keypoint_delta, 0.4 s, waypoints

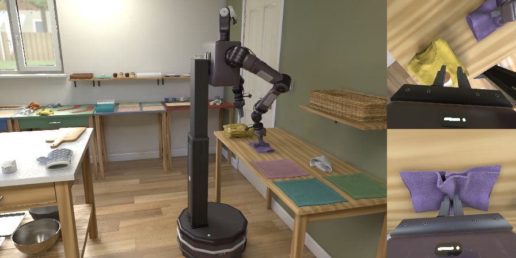R 483 646 1918, 25 97 5, -21 0 98, 8. L 371 493 2149, 18 98 -5, -46 4 -89, 26. Base. Camera 676, 0 27 96, 100 0 0

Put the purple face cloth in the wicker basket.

R496346499498499504500499495 L500500500 B500500500
